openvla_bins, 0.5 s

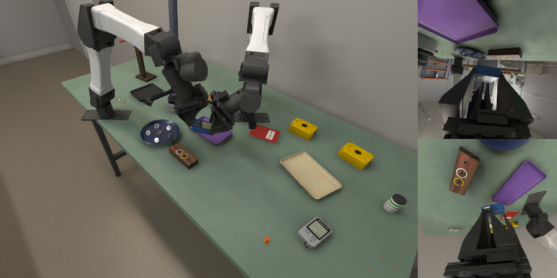R -65 -54 719, 41 67 62, 4 -69 72, 11. L 12 -38 747, -82 42 39, 2 69 -72, 49. Camera 1371, 2 -73 -68

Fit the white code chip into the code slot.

126 128 129 128 128 129 81 127 128 129 129 129 128 133
